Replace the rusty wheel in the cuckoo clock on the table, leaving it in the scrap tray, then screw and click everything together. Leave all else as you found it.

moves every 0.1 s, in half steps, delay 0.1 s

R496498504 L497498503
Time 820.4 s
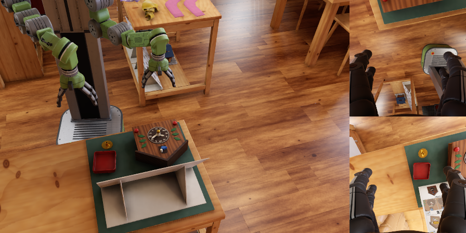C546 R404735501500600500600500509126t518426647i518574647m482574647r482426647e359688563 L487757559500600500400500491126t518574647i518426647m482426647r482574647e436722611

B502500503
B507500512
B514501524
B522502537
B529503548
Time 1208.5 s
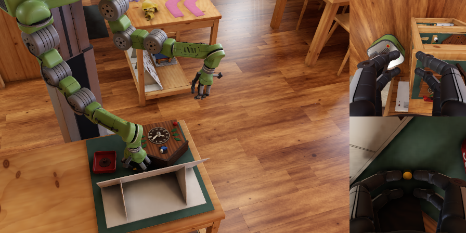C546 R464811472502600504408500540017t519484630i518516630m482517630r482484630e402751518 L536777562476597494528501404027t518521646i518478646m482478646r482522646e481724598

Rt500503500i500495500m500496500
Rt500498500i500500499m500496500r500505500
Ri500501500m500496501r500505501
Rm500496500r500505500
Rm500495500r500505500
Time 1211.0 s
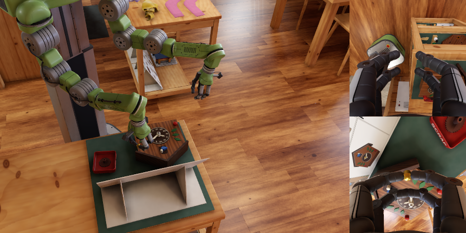C546 R471777480503600503422500563009t517488630i518512630m482506630r482496630e407737519 L536777562476597494528501404027t518521646i518478646m482478646r482522646e481724598

R528500535501538501500
R529498536500538500500
R528498535500538500500
R525498535500538500500
R525498535500538497500
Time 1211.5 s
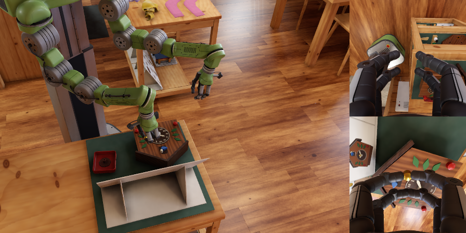C546 R479777490503600502451499587009t517488630i518512630m482506630r482496630e413738523 L536777562476597494528501404027t518521646i518478646m482478646r482522646e481724598

R526498533500538497500
R526500533500538500500
R526498533500538500500
R525500535500538497500i499476484
R524500533500538497500i499476484
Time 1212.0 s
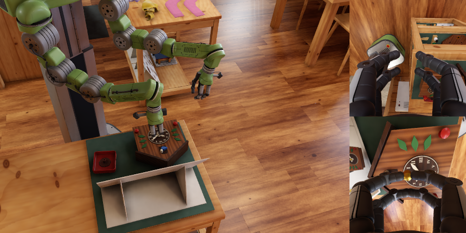C546 R487777499504600500484500599009t517488630i518512630m482506630r482496630e417740527 L536778562476597494528501404027t518521646i518478646m482478646r482522646e481724598

R522508532501538499500i499476484
R521520531501536499500i499476483
R515530522500528497500i498476483
R507530513500514497500i498476483
R500522506i498476483
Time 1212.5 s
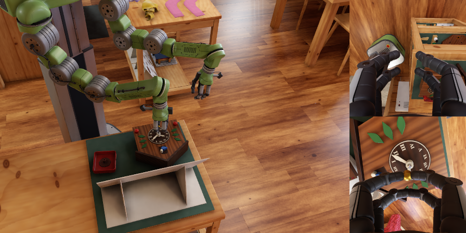C546 R493782506505600499514500599009t517488630i518512630m482506630r482496630e420744530 L536778562476597494528501404027t518521646i518478646m482478646r482522646e481724598

R496510502500502500500i498476483
Ri498476483
Ri498476483
Ri498476483
Ri498476483
Ri498476483
Rt501515491i498476483
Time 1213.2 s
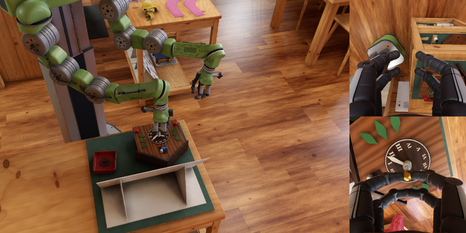C546 R493784506505600499515500599009t517488630i518512630m482506630r482496630e419745530 L536778562476597494528501404027t518521647i518478646m482478646r482522646e481724598

Ri498476483
Ri498476483
Ri498476483
Ri498476483
Ri497476483
Ri497476483
R494498500i497476483
R493502502i497476483
